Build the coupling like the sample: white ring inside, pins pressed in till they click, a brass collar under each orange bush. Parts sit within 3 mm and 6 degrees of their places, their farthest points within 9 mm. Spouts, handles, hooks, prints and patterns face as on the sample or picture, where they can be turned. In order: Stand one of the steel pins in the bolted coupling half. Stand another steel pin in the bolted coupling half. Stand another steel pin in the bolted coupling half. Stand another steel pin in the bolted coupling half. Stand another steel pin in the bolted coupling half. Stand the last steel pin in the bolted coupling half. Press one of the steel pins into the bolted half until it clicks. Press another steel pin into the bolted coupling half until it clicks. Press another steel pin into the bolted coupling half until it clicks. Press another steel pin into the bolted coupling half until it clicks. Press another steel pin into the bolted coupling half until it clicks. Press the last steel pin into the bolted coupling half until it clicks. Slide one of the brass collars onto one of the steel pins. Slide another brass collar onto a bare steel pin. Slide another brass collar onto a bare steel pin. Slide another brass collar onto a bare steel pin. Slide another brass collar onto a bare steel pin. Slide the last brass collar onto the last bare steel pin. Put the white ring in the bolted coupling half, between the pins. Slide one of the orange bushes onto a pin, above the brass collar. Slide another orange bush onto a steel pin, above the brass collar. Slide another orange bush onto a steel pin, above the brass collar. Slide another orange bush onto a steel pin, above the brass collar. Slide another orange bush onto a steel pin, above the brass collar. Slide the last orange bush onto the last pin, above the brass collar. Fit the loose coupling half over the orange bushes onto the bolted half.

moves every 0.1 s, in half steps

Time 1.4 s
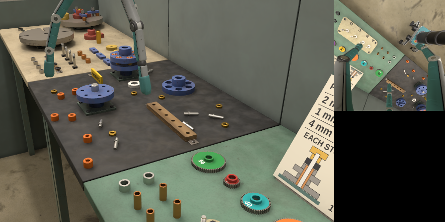C526 R480548391500600500439500580175t500404700i583548700m417548700e442488312

R496496503
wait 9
R498498504
R495500509502498501500
R494504519506496501500
R489508533511494504500
R485512549518490505500e499506497
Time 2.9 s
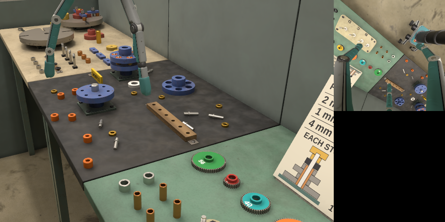C526 R480549392500600502439498579175t500404700i583548700m417548700e443489312

R481516565526488507500e499508497
R475516580532484508500e502508501
R471516594537484511500e505516498
R465514609543482512500e510518503
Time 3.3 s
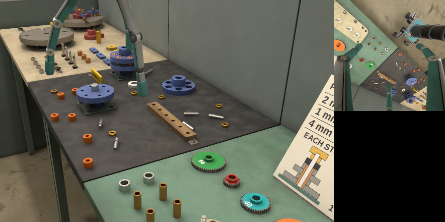C526 R476552404494598517433483572175t500404700i583548700m417548700e444492312

R461510620550482514500
R458502630554484514500
R456494638560486515500
R457482645564490517500
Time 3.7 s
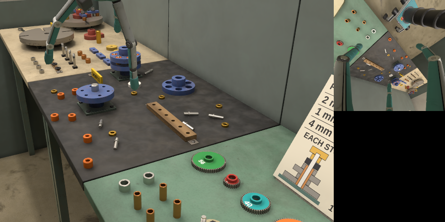C526 R471553422485591539429463560175t500404700i583548700m417548700e448498313

R460472647567496519500
R467460648570502518500
R478452643570508518500
R492446639569516520500
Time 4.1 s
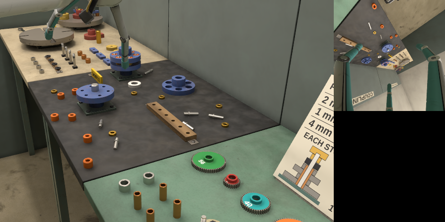C526 R464547450476566571434435538175t500404700i583548700m417548700e451505316

R508448630566524520500
R528452620562532520500
R546464607555540521500
R562482595545548522500e523548524
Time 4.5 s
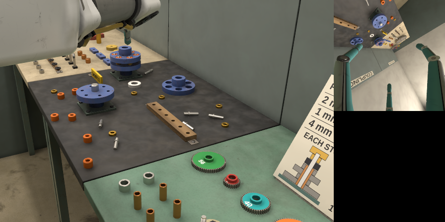C526 R466538469479539590444420522175t500404700i583548700m417548700e455514319

R576508583535554524500e523550529
R585538569522560526500e524550531
R586574552509562525500e523552533
R582604538494564524500e523558538
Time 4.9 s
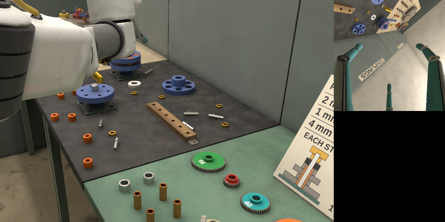C526 R482540482506520598464409521175t500404700i583548700m417548700e459522324

R575610530483560518500e524562543
R568578538477550501500e535556558
R560528549471534482500e545542572
R548482563465518467500e554524584
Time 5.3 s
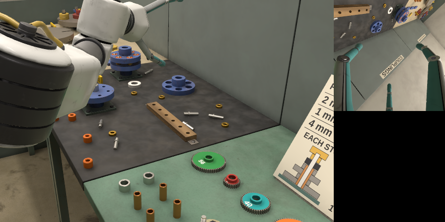C526 R494554487529528592476409535175t500404700i583548700m417548700e465531333

R526464569459504462500e557508591
R503464565453494461500e555494594
R488472555444486460500e554480593
R480478541438482459500e549468589
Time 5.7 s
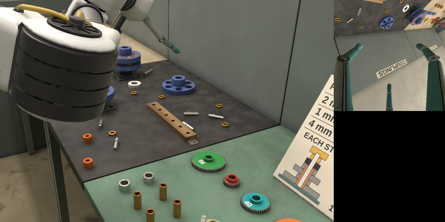C526 R500550497539541582459428556175t500404700i583548700m417548700e474532348

R476484528432476462500e546456587
R474504513429476472500e541452588
R480540503429486496500e535462590
R484578496434502521500e529478593
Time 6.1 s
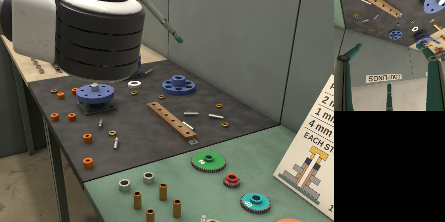C526 R497552500538563568442459570175t500404700i583548700m417548700e481525363

R482602490439516540500e521496594
R472606485443524546500
R461596479447524546500
R452580476449522543500
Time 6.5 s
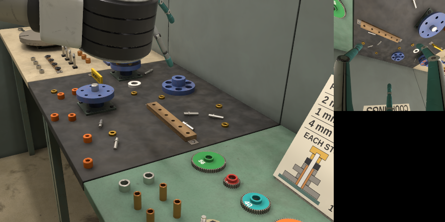C526 R493570496526588541457473586175t500404700i583548700m417548700e484525378

R447562476452516538500
R446546477457512533500e503504565
R448534478460510528500e500506562
R452524480467508523500
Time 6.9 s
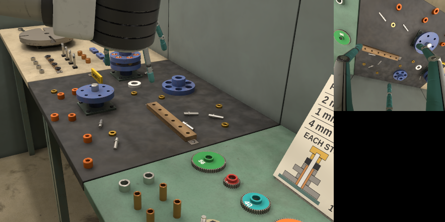C526 R484580491510598516468488594175t500404700i583548700m417548700e485525389

R458516481472504519500
R465510485478502515500
R474506490483502511500
R482502495
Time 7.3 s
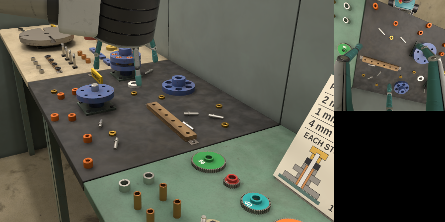C526 R478583487501600502470498596175t500404700i583548700m417548700e485525395

hold
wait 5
R496496500
hold
hold
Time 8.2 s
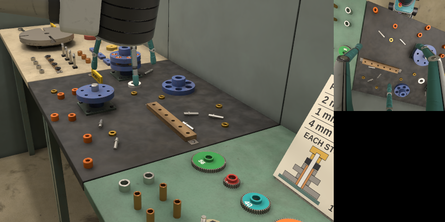C526 R477583487500600500471500596175t500404700i583548700m417548700e484525397

R496496500
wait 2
R519508499
R548522496
R586542493499500497500
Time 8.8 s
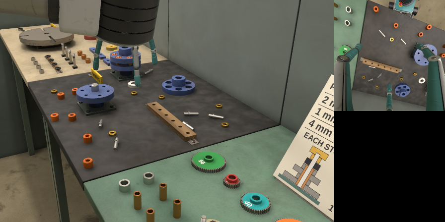C526 R479584486500600500471500596175t500404700i583548700m417548700e484525396

R618556489
R637566486498500495500
R648570483
R653570483499500493500
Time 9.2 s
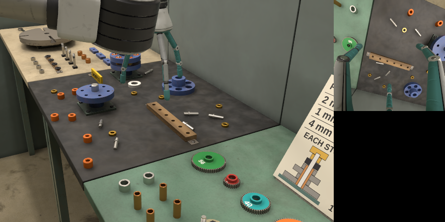C526 R496592485501600499471501596175t500404700i583548700m417548700e484528395

R653572483
R655570484499500493500
R652570485499500493500
R652570485499500493500
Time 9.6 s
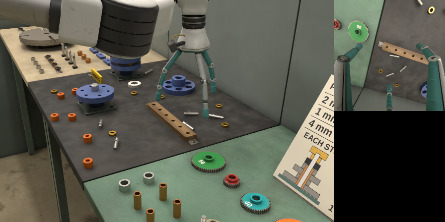C526 R524605482503600499471502596175t500404700i583548700m417548700e483531399

R645568486499500493500
R623558488499500493500
R594544490
R557524492
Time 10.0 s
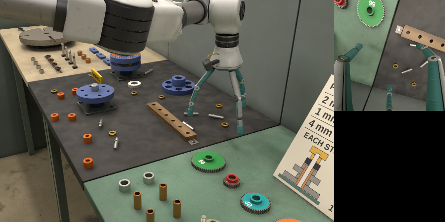C526 R544614480505600498471503596175t500404700i583548700m417548700e480533412

R527508497
hold
hold
hold
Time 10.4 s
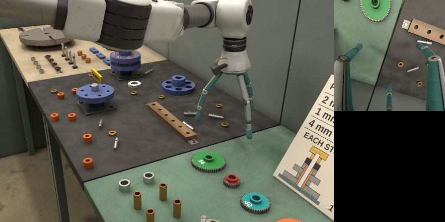C526 R549617480506600498471503596175t500404700i583548700m417548700e480533415

hold
R475498495499500502500e503498481
R451498489
R418498480497500505500
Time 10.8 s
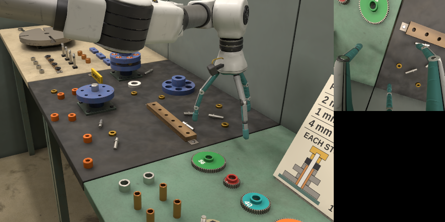C526 R546617479506600498471504596175t500404700i583548700m417548700e480533412

R388498471498500508500
R368498466496500511500
R358498463498500512500
R355498464498500512500e503508415
